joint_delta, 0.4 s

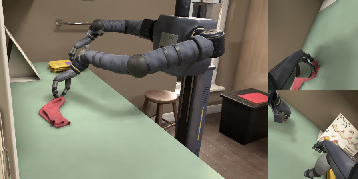R joints 109 103 -106 133 64 -66 42, 400 -410 284, 0 -1 -100, 99 -12 0, 78, tips 15 0 125, 21 93 125, 4 93 126, -13 94 122, -28 95 107. L joints 73 -11 -88 64 32 -75 49, 597 -157 180, 17 28 -95, -89 45 -3, 0, tips 20 -51 121, 20 -71 125, 4 -50 127, -13 -56 122, -28 -58 109. Torso joints 574. Base. Camera 949 975 639, -53 -78 -33, -84 54 6

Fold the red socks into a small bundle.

R500500501500502499499499t500500500i500500500m500500500r500500500l500500500 L528609549549665609521500t496501501i501497500m501507497r500501500l500499500 T499 B500500500
